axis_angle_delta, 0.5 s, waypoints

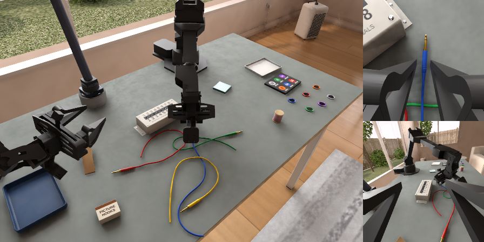R 321 -162 978, -15 98 -12, 99 14 -6, 66. L 373 161 779, -25 37 -89, 76 65 6, 21. Camera 797 -364 1395, -50 55 -67, 73 68 2

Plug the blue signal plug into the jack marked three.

right position: 0.0 0.0 0.0
left position: -0.2 -0.2 -0.7; gripper: 1.2
